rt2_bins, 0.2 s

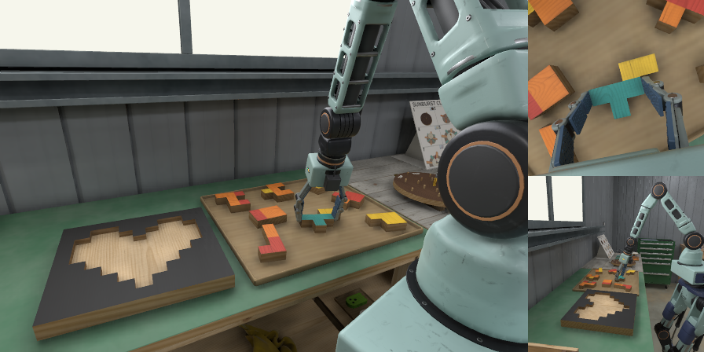R 440 -223 40, 25 -17 -95, -55 -83 0, 88. Camera -15 362 438, 70 -60 -37, -64 -77 3

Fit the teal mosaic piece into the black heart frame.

0 128 128 129 128 128 128 109
